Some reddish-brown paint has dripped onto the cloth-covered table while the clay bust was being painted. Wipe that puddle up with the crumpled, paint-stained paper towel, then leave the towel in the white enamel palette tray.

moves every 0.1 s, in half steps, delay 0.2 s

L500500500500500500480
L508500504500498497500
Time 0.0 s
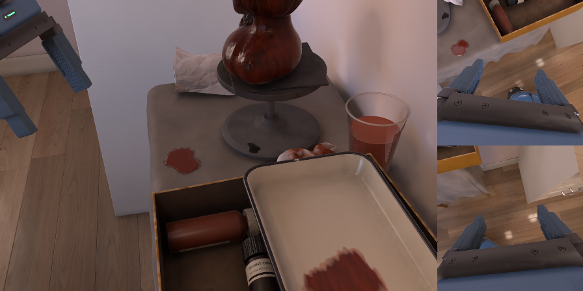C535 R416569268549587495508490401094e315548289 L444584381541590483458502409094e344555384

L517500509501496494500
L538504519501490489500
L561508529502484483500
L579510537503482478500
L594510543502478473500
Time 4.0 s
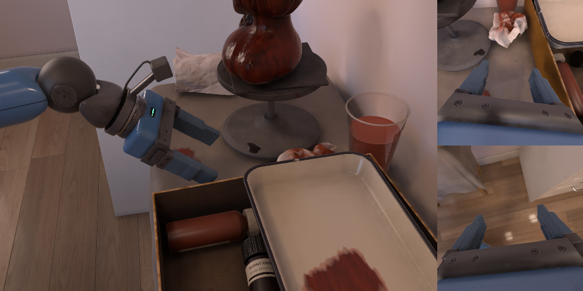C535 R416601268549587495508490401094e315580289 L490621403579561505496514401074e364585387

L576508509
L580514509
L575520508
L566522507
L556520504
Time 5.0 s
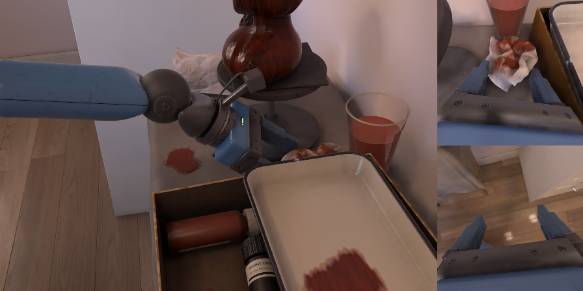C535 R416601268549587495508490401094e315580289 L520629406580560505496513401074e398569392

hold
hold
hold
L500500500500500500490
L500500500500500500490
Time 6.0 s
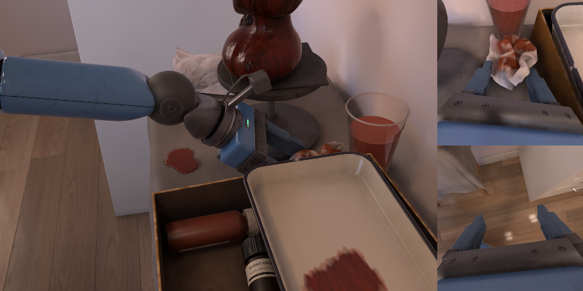C535 R416601268549587495508490401094e315580289 L522630407580560506497513401064e401567393

L500500500500500500490
L498500501
hold
L500498500500500500490
L500500500500500500490
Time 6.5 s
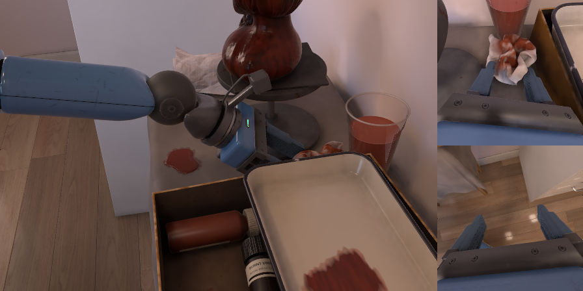C535 R416601268549587495508490401094e315580289 L522630407580560506497513401054e401567393

L500500500500500500490
L500498500500500500490
L500498500500500500490
hold
L500500500502500499490
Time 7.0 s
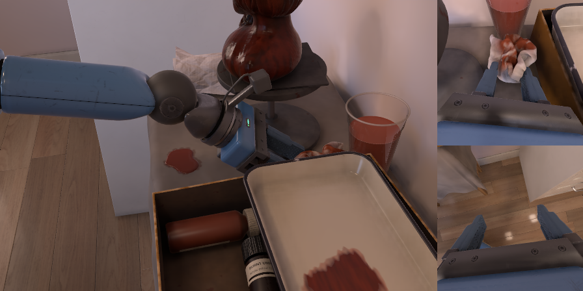C535 R416601268549587495508490401094e315580289 L522629407580560506497513401036e401567393

L500500500502500499490
L499500498500500500490
L499498498500500500490
L500498500500500500490
L498500501500500500490
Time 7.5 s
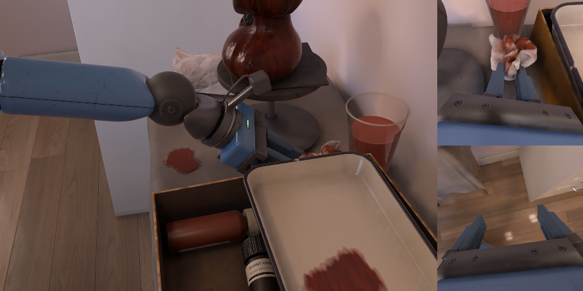C535 R416601268549587495508490401094e315580289 L522630407580560506497514401024e401567392

L498500501500500500493
L500500500500500500493
L500498500500500500493
L500498500500500500494
hold
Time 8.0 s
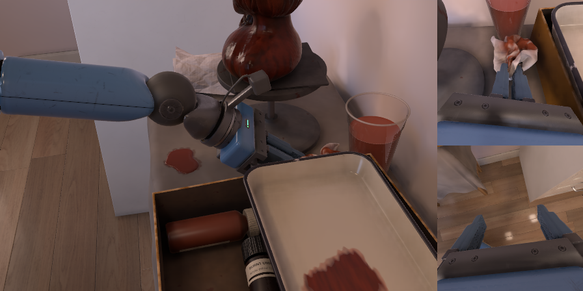C535 R416601268549587495508490401094e315580289 L522630407580560506497514401005e401567392

hold
hold
hold
hold
hold
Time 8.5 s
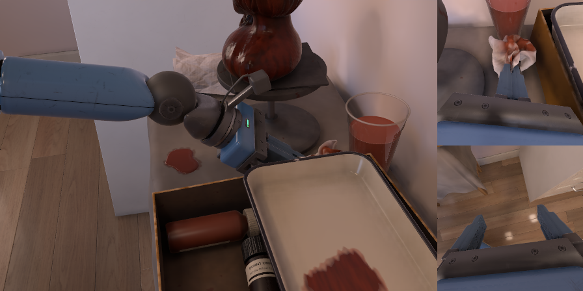C535 R416601268549587495508490401094e315580289 L522630407580560506497514401003e401567392

hold
hold
hold
hold
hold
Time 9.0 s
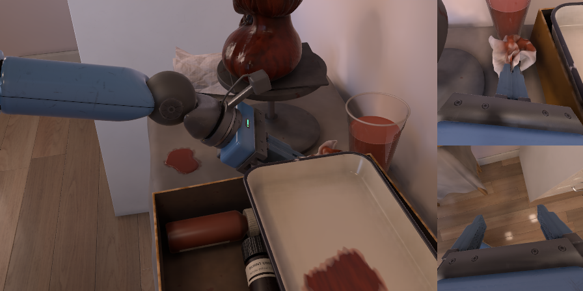C535 R416601268549587495508490401094e315580289 L522630407580560506497514401003e401567392

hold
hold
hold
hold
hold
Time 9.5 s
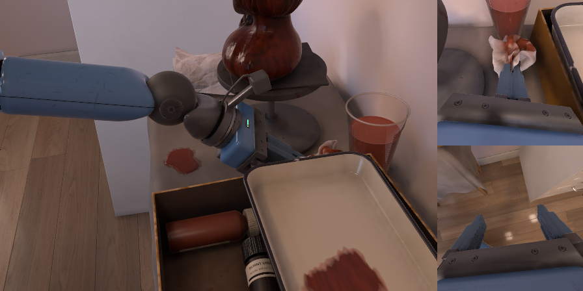C535 R416601268549587495508490401094e315580289 L522630407580560506497514401003e401567392

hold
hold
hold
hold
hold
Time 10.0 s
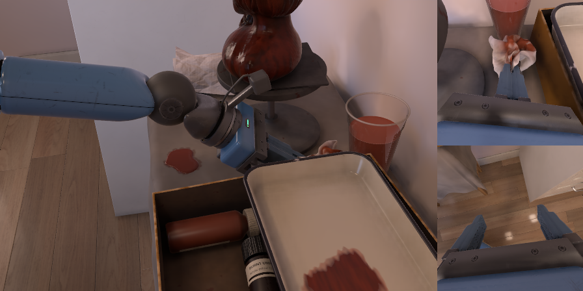C535 R416601268549587495508490401094e315580289 L522630407580560506497514401003e401567392

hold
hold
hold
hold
L492496499
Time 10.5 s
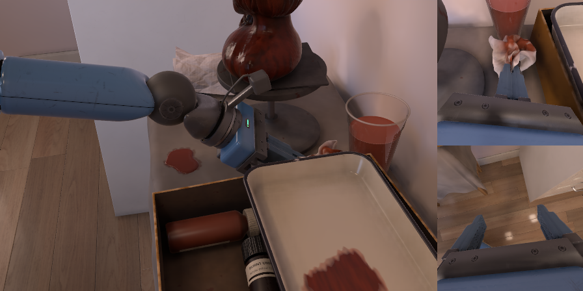C535 R416601268549587495508490401094e315580289 L522630407580560506497514401003e401567392

L482490499
L465482497500502500500
L451468495
L438456498
L429448500
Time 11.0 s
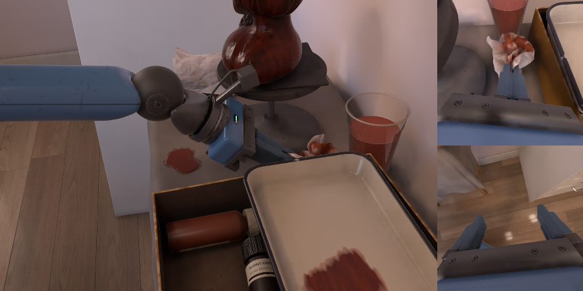C535 R416602268549587495508490401094e315580289 L516627406580560505496514401003e394572392

L423448502500498503500
L421454506498498504500
L417472517499496508500
L411492526498492514500
L412504533495490516500
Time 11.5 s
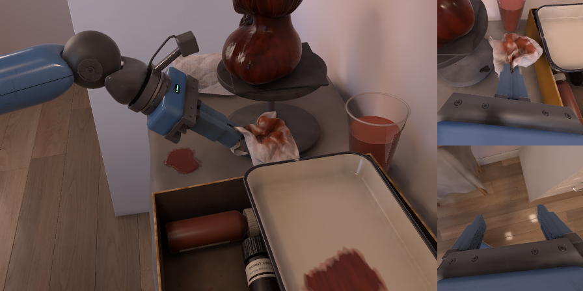C535 R416601268549587495508490401094e315580289 L498614406579561506497513401003e373583389

L417510534495490516500
L437510526498492514500
L459508516500494510500
L481504508
L495502504
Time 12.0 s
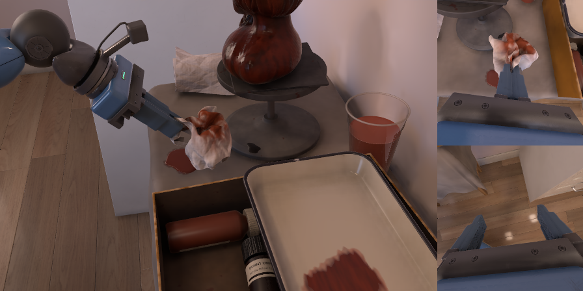C535 R416601268549587495508490401094e315580289 L474614414569572510503511401003e359586388

hold
hold
hold
hold
L492514509496498508500
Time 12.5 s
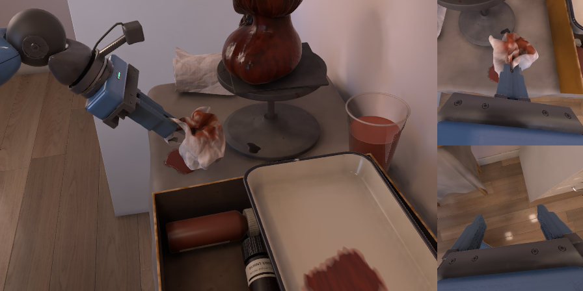C535 R416601268549587495508490401094e315580289 L473615415568573511504511401003e357586388

L482532519494496515500
L474548528492494522500
L467558533490492526500
L474554525492492519500
L485544514496496511500
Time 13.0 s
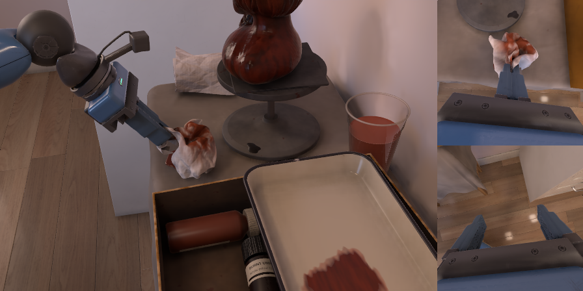C535 R416601268549587495508490401094e315580289 L469622418559580509506507400003e359586389

L495532509
L501522512498498501500
L505512516498496501500
L510502520
L518500516500498500500
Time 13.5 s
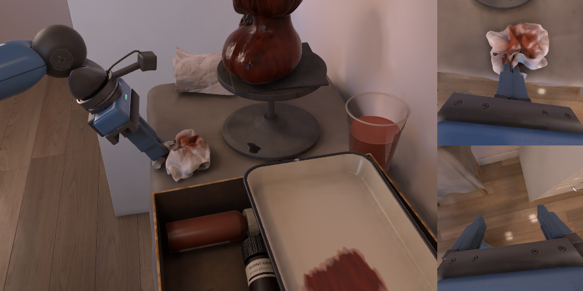C535 R416601268549587495508490401094e315580289 L466633423551586507509503400003e361586391

L523500507
L524500494500502500500
L522500486503504500500
L514500479503504500500
L509500475503504500500
